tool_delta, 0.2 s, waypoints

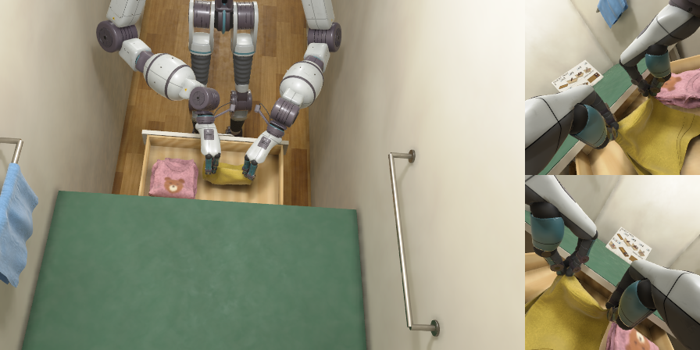R -7 1570 822, 3 93 -38, 9 -38 -92, 0, tips 17 43 153, 27 58 153, 7 58 153. L 130 1569 817, -14 95 -29, 47 32 82, 0, tips 20 -54 151, 29 -68 155, 6 -62 152. Base. Camera 2385, 10 88 46, 99 -11 0

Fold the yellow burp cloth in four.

R498506514497500500500t507526491i502485493m500495497 L495494513504498501500t503481492i499519492m500502499 B500500500
